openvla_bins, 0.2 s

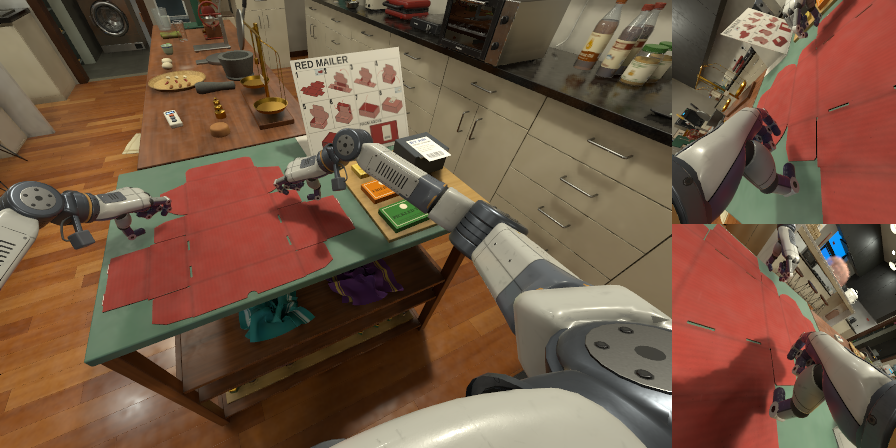R -103 -72 737, -20 56 81, -98 -18 -11, 30, tips 16 15 107, 16 78 107, 6 43 74, -10 40 66, -21 39 60. L -443 0 670, 0 47 88, -64 68 -36, 30, tips 16 -16 107, 16 -78 107, 6 -43 74, -10 -40 66, -21 -39 60. Base. Camera 1288, 0 -69 -72

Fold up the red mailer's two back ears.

117 112 145 131 125 125 80 128 128 128 128 128 128 128 128 128 128 128 128 128 128 128 128 128 128 128 128 128 80 128 128 128 128 128 128 128 128 128 128 128 128 128 128 128 128 128 128
